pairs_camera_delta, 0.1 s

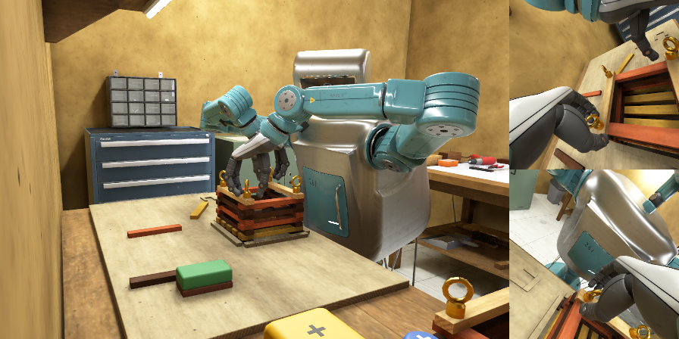R 38 15 1034, -1 98 17, 91 -6 41, 34, tips 15 22 124, 21 71 126, 4 71 126. L -12 48 852, -1 98 17, 94 7 -33, 34, tips 15 -23 124, 21 -72 125, 4 -71 125. Base. Camera 338, 1 -98 -18

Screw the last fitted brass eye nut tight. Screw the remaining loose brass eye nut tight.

R: position x=+1 y=+1 z=+1 rotation rx=+0.2 ry=-16.7 rz=-2.5 grip=-21 thumb thumb_x=+0 thumb_y=+11 thumb_z=+0 index index_x=+0 index_y=-12 index_z=+0 middle middle_x=+0 middle_y=-12 middle_z=+0 | L: position x=-2 y=+0 z=+3 rotation rx=+0.7 ry=-17.2 rz=-2.4 grip=-18 thumb thumb_x=+0 thumb_y=-10 thumb_z=+0 index index_x=+0 index_y=+10 index_z=+0 middle middle_x=+0 middle_y=+11 middle_z=+0 | base forward=+0 left=+0 turn_left=+0.0
